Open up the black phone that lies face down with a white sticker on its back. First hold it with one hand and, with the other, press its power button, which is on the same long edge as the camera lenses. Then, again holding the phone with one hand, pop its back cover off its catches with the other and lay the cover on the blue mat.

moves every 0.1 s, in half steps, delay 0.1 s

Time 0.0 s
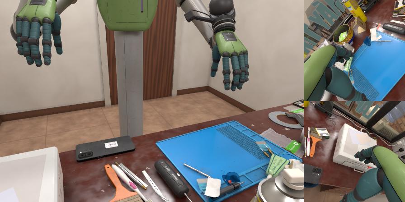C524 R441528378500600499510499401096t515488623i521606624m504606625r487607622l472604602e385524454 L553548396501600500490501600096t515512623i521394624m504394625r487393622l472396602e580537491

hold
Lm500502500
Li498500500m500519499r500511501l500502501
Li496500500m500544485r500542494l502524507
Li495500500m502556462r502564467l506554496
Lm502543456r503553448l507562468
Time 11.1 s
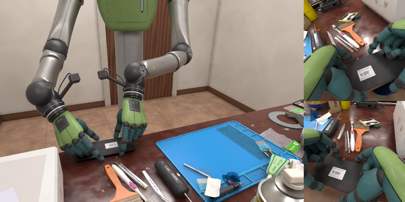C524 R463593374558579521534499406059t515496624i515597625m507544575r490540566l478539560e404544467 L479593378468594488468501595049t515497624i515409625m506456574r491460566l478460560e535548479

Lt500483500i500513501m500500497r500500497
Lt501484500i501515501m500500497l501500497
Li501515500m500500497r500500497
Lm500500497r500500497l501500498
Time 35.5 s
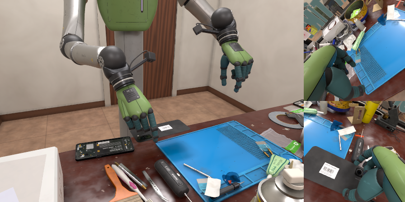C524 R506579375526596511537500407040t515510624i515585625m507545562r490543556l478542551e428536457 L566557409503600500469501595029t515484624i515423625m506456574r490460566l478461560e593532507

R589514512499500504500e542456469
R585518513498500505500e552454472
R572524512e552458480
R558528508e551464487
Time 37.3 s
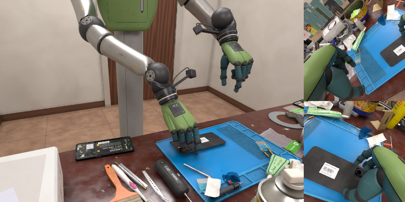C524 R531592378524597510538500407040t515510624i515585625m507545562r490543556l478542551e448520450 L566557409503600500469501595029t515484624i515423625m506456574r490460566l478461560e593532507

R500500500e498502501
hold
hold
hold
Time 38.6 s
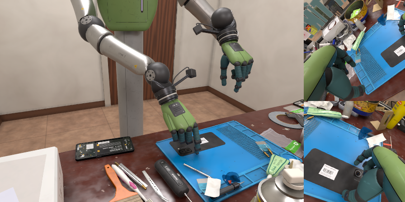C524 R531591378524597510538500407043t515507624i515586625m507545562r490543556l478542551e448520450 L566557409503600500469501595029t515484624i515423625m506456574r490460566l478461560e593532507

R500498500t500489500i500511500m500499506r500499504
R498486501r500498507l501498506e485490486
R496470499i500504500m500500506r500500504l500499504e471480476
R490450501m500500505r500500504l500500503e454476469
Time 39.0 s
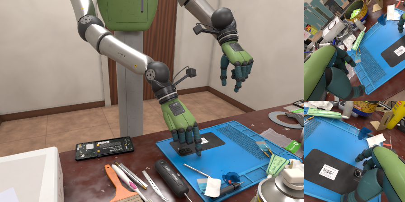C524 R530589378523597510538500407060t515496624i515598625m507544568r490541561l478540555e445518447 L566557409503600500469501595029t515484624i515423625m506456574r490460566l478461560e593532507

R481434506500500500500m500499505r500500502l500500502e436474467
R463422515r500500502e414470464
R448418520e402470468
R436426524r500499501l501500501
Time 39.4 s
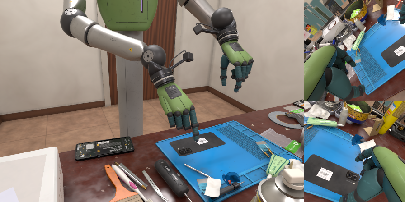C524 R525575381523597509537499407060t515496624i515598625m507543573r490541564l478540558e427512440 L566557409503600500469501595029t515484624i515423625m506456574r490460566l478461560e593532507

R436442524m500500501r500499501
R451462519
R468476513r500500501l500499501
R483490506
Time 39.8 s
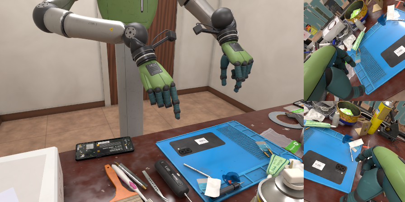C524 R513564385524597509537499407060t515496624i515598625m507543574r490540565l479540559e413510438 L566557409503600500469501595029t515484624i515423625m506456574r490460566l478461560e593532507

R494498500
hold
hold
hold
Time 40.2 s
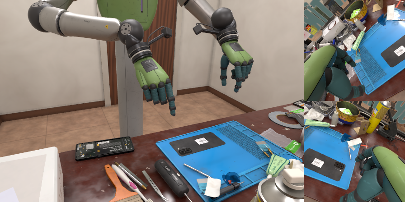C524 R511563386523597509538500407060t515496624i515598625m507543574r490540566l478539560e412510438 L566557409503600500469501595029t515484624i515423625m506456574r490460566l478461560e593532507

hold
hold
hold
hold
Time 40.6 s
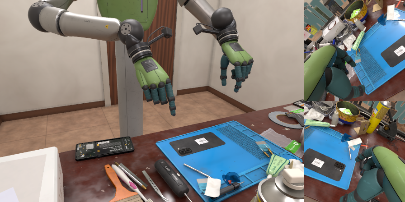C524 R512563385523597509538500407060t515496624i515598625m507543574r490540566l478539560e412510438 L566557409503600500469501595029t515484624i515423625m506456574r490460566l478461560e593532507

hold
hold
hold
hold
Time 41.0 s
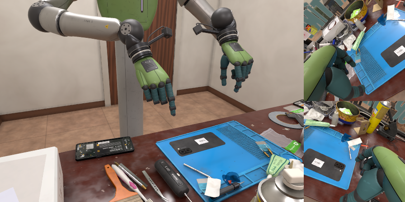C524 R512563385523597509538500407060t515496624i515598625m507543574r490540566l478539560e412510438 L566557409503600500469501595029t515484624i515423625m506456574r490460566l478461560e593532507

done
